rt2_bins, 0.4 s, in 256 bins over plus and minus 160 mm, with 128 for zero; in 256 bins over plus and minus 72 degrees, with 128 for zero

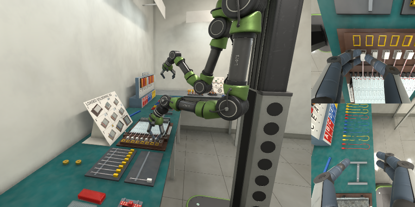R 446 -562 370, -1 -63 -78, -100 -7 7, 62, tips 0 -40 146, 12 39 146, -12 39 147. L 440 28 51, 0 0 -100, 100 -9 0, 7, tips 0 12 145, 12 -12 146, -12 -11 147. Base. Camera 258 905 481, 20 -95 -24, -98 -20 0

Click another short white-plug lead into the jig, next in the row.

0 128 128 128 128 128 128 129 128 128 128 128 128 128 128 128 128 129 128 122 128 128 128 255 128 128 128 128 128 128 128 128 128 128 128 128
